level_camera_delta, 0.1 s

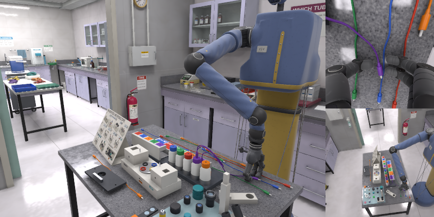R 476 689 1064, 1 100 0, 75 -1 66, 28, tips 0 -26 158, 15 24 159, -15 25 159. Base. Camera 690, 0 27 96, 100 1 0

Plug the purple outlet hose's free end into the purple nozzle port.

R500502500500500500499t500502501i500499501m500498501 B500500500
